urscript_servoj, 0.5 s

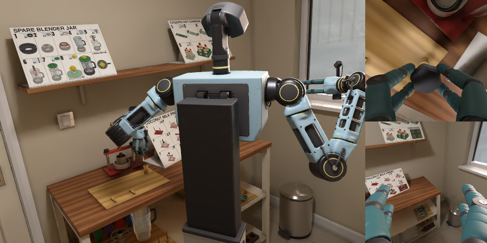R joints -13 22 66 143 -73 88 -112, 340 -316 1341, 76 62 -20, 62 -78 -9, 112, tips 19 -66 131, 19 66 131, -19 66 131, -19 -66 131. L joints -41 42 44 109 -125 94 -7, 248 540 1001, 0 0 -100, 99 16 1, 33, tips 19 24 131, 19 -25 131, -19 -26 131, -19 26 131. Torso joints 885. Base. Camera -948 -330 1588, 85 43 -29, 43 -90 -8
servoj([-0.2236, 0.3788, 1.1459, 2.4942, -1.2745, 1.5315, -1.9497]) # right
rq_move(0) # right
set_thumb([0.019, -0.066, 0.131]) # right
set_index([0.019, 0.066, 0.131]) # right
set_middle([-0.019, 0.066, 0.131]) # right
set_ring([-0.019, -0.066, 0.131]) # right
servoj([-0.7080, 0.7256, 0.7728, 1.9032, -2.1863, 1.6430, -0.1190]) # left
rq_move(179) # left
set_thumb([0.019, 0.024, 0.131]) # left
set_index([0.019, -0.025, 0.131]) # left
set_middle([-0.019, -0.026, 0.131]) # left
set_ring([-0.019, 0.026, 0.131]) # left
set_torso([0.885])
set_base([0.000, 0.000, 0.0000])

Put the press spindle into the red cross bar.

servoj([-0.2222, 0.3821, 1.1471, 2.4936, -1.2732, 1.5316, -1.9466]) # right
servoj([-0.5684, 0.7560, 0.8848, 1.7516, -2.2115, 1.7820, 0.8310]) # left
rq_move(213) # left
set_thumb([0.019, 0.016, 0.129]) # left
set_index([0.019, -0.013, 0.127]) # left
set_middle([-0.019, -0.011, 0.127]) # left
set_ring([-0.019, 0.011, 0.127]) # left
set_torso([0.884])
